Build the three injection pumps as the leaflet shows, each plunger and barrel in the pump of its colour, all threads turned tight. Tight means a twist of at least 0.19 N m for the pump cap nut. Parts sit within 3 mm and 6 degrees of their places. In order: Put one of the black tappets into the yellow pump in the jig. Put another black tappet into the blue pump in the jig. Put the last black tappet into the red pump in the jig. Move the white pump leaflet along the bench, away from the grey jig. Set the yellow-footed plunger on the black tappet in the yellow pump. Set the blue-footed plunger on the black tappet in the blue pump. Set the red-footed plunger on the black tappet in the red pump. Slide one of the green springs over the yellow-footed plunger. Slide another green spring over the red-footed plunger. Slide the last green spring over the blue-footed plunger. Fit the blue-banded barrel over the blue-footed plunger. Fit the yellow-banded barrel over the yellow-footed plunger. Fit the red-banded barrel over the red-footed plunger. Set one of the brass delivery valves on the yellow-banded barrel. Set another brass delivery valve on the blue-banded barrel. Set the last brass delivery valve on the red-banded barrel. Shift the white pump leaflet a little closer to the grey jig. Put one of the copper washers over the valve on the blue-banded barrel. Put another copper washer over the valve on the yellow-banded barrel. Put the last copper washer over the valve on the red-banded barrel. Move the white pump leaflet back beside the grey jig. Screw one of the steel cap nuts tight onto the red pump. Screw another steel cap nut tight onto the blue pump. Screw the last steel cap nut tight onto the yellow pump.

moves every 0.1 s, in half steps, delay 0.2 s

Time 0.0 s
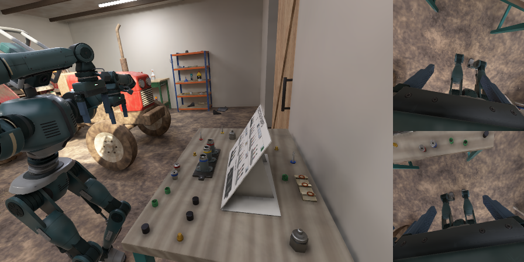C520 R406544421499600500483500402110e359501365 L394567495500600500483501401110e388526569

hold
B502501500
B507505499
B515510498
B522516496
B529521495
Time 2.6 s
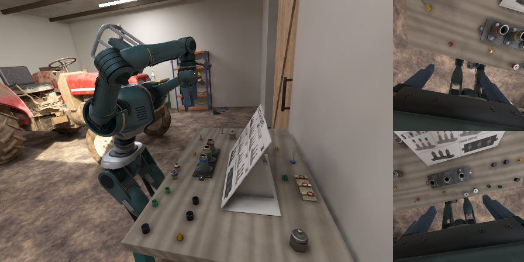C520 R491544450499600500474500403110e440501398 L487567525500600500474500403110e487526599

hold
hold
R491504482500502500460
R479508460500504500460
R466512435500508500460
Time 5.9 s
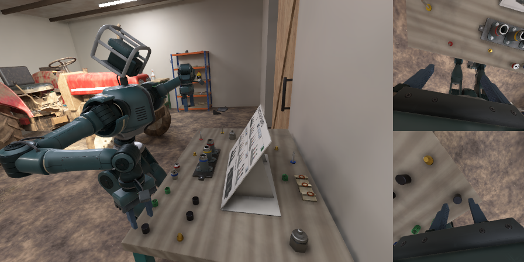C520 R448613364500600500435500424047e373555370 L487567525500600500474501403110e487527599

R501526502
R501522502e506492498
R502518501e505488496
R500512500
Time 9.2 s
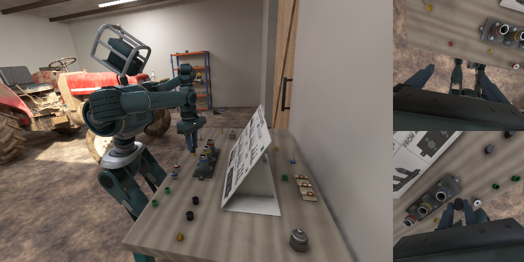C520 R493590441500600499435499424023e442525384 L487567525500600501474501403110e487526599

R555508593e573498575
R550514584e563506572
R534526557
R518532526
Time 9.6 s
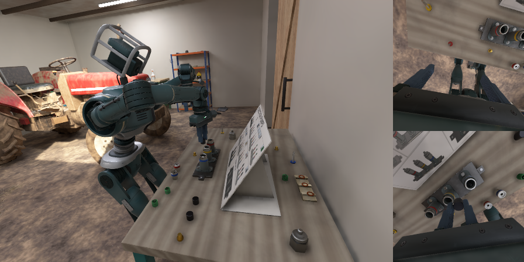C520 R504592460500600499435499424023e458524400 L487567525500600501474501403110e487526599

R505522505
R500508500
hold
R500500500
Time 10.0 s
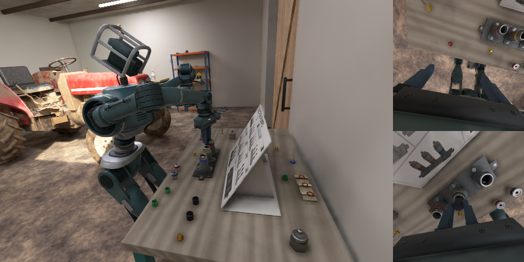C520 R505596462500600500435500424023e461526404 L487567525500600501474501403110e487526599

hold
R500504500
R498508499
R498512499
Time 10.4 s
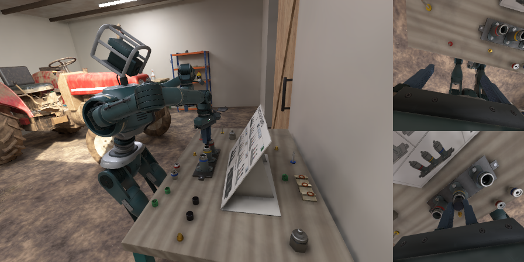C520 R505597462500600500435500424023e461527404 L487567525500600500474501403110e487526599

R499512498
R500512500
R500510500
R498510501
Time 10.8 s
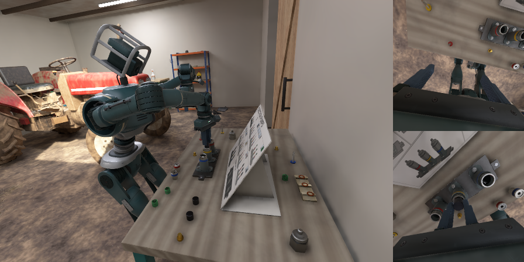C520 R505599462500600500435500424023e461528403 L487567525500600500474501403110e487526599

R500510500
R500512500
R500512500
hold
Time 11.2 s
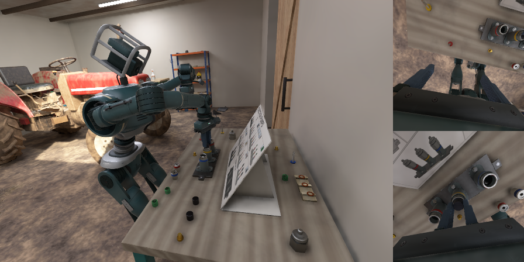C520 R505601462500600500435500424023e462529403 L487567525500600500474501403110e487526599

hold
hold
R500500500500500500513
hold
hold
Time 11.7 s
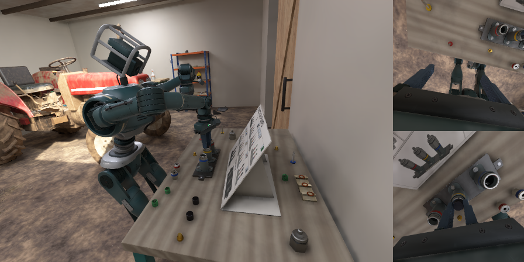C520 R505602462500600500435500424023e462529403 L487567525500600500474501403110e487526599

hold
R498494494500500500510
R496482485
R490474465
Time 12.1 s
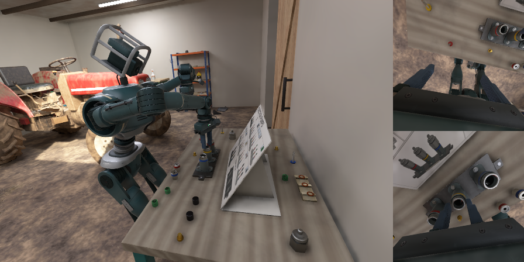C520 R504602461500600500435500424045e462529403 L487567525500600500474500403110e487526599

R484476434
R478484411e445494436
R474492399e436496433
R474496397e433502437
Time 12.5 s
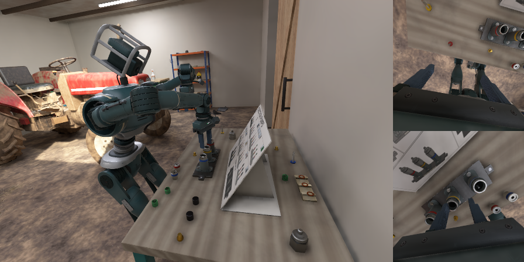C520 R501597448500600500435500424046e453527393 L487567525500600500474500403110e487526599

R474498397e430508440
R474502397e429514445
R474504397e431514453
R474508397e431514459
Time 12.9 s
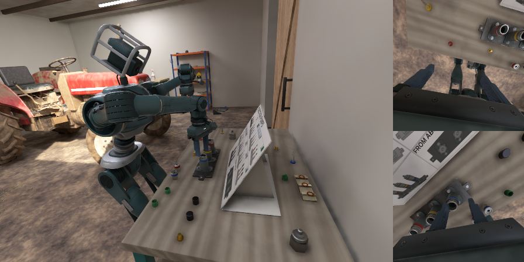C520 R496597426500600500435500424046e439529380 L487567525500600500474500403110e487526599

R474510399
R474512397
R474514397
R474518397
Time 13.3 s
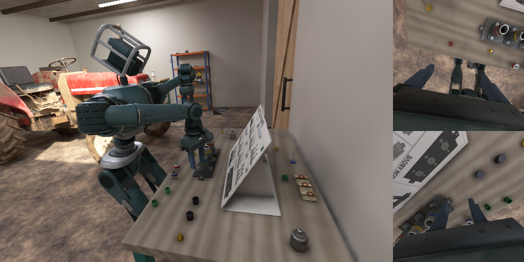C520 R490599405500600500435500424046e424533372 L487567525500600500474500403110e487526599

R475522401
R476528405
R478538411e469516492
R483546430e480512495
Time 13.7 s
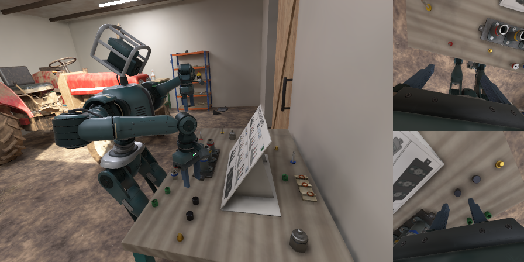C520 R485604383500600500435500424046e413539368 L487567525500600500474500403110e487526599

R491546461
R496536486
hold
R502502499
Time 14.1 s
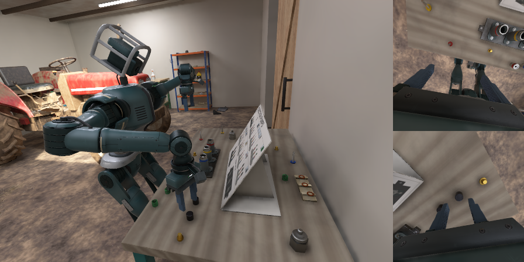C520 R482612373500600500435500424046e410541367 L487567525500600500474501403110e487526599

hold
hold
R501512502
R501522502
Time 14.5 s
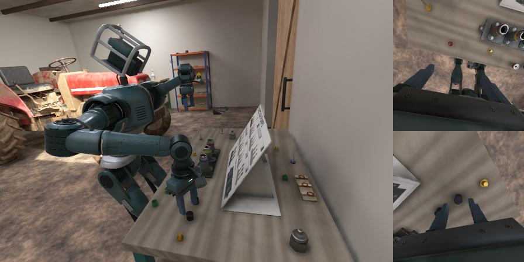C520 R483613373500600500435500424046e410541367 L487567525500600500474501403110e487526599

R501528502
R500526500
R500522500
R498518501
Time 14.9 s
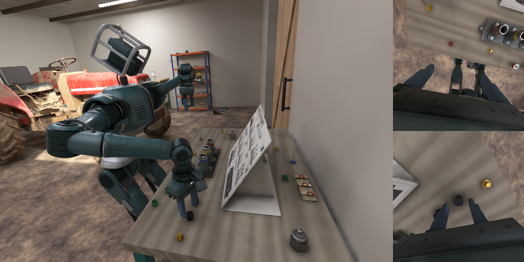C520 R483618373500600500435500424046e412543367 L487567525500600500474501403110e487526599

R500510500499500498500
R500504500
hold
R500500500500500500473
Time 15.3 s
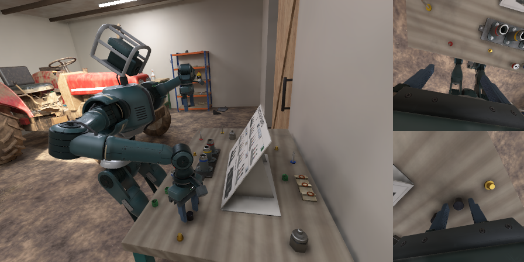C520 R483621373501600500435500424046e412543367 L487567525500600500474501403110e487526599

hold
hold
hold
hold
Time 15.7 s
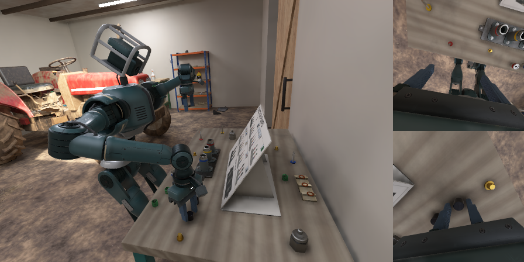C520 R483621373501600500435500424028e412543367 L487567525500600500474501403110e487526599

hold
R500496500
R501482502
R501460504
R503436518
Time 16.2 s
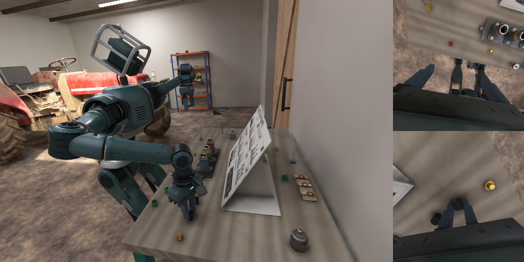C520 R483620374500600500435500424023e411543367 L487567525500600500474501403110e487526599

R508420537
R514422560e516470506
R519434576e530464510
R522448587e539470512
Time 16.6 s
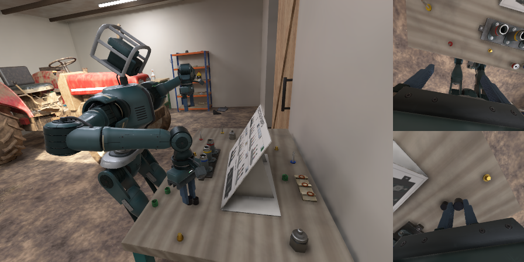C520 R484605381501600500435500424023e411539367 L487567525500600500474501403110e487526599

R523458593e548476516
R523466599e555476520
R524472601e559472525
R526478601
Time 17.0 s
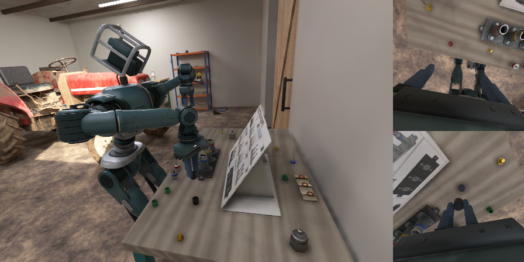C520 R489595401501600499435500424023e421533371 L487567525500600501474501403110e487526599

R526484601
R524492603502500501500
R524498603e568480545
R525506599
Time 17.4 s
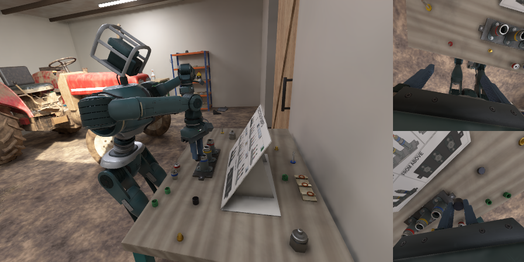C520 R495591425500600500435500424023e435528378 L487567525500600501474501403110e487526599

R523514591
R514528560
R507534525
R501524504
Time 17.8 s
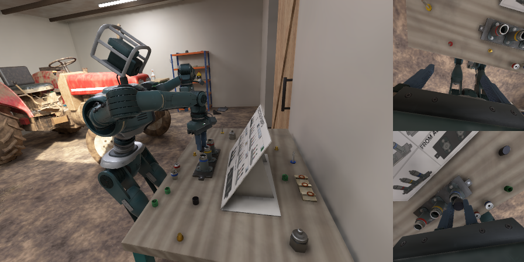C520 R499594441500600500435500424023e448526388 L487567525500600500474501403110e487526599

R500508500
hold
hold
R499502498
R499506498
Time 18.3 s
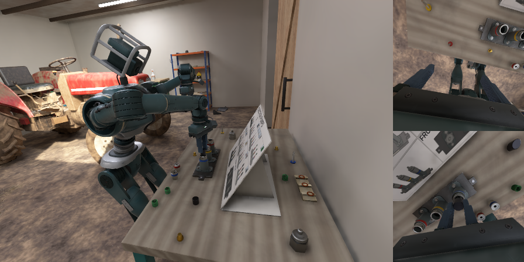C520 R499598441500600500435500424023e449528388 L487567525500600500474501403110e487526599

R500510500
R500512500
R500512500
R500510500
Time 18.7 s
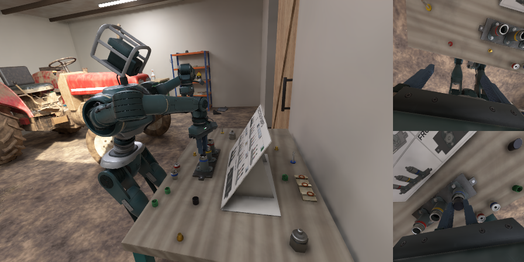C520 R499600441500600500435500424023e449529388 L487567525500600500474501403110e487526599

R500510500
R500512500
R500508500
hold
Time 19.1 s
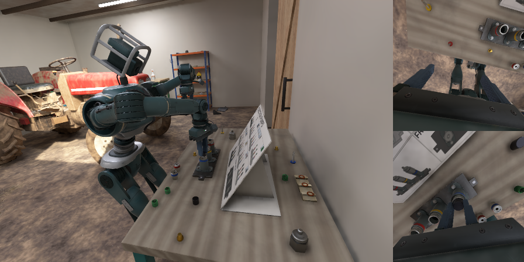C520 R499602441500600500435500424023e449530388 L487567525500600500474501403110e487526599

hold
R500500500500500500513
hold
hold
hold
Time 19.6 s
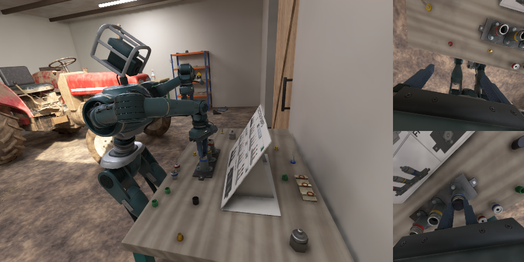C520 R499602441500600500435500424028e449530388 L487567525500600500474501403110e487526599

R499496498500500500510 L505500503500500500460
R497484490 L520502511500500500460
R493472475 L539506522500498500460
R487474445e459488470 L561510535500498500460
